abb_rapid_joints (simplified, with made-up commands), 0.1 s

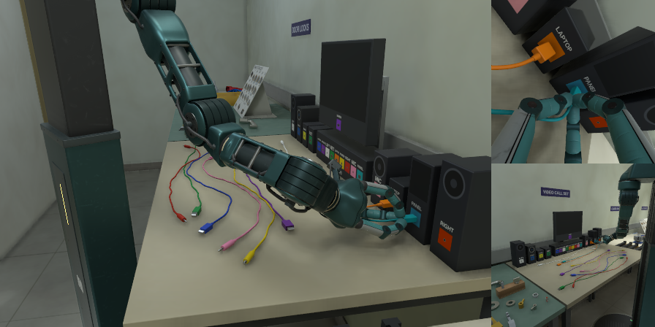R joints 89 35 49 55 -96 -21, 295 -534 898, 81 -48 -34, -30 -83 47, 2, tips 0 -8 152, 5 3 150, -11 7 152. Torso joints 690. Base. Camera -307 -849 1210, 58 75 -30, 79 -62 -3
MoveAbsJ [89.1,35.3,49.1,55.0,-95.9,-20.7], v10, fine, tool0;
g_MoveTo 1.6;
Set_thumb [0.0,-8.2,151.6];
Set_index [5.2,3.0,149.7];
Set_middle [-11.3,6.5,152.3];
Set_torso [690.4];
Set_base [0.0,0.0,0.0];

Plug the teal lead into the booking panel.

MoveAbsJ [88.9,35.7,48.4,55.1,-95.8,-21.3], v30, fine, tool0;
g_MoveTo 0.2;
Set_thumb [0.0,4.3,145.1];
Set_index [-6.9,-4.0,141.7];
Set_middle [6.7,-3.5,141.3];
Set_base [-0.1,0.0,0.0];
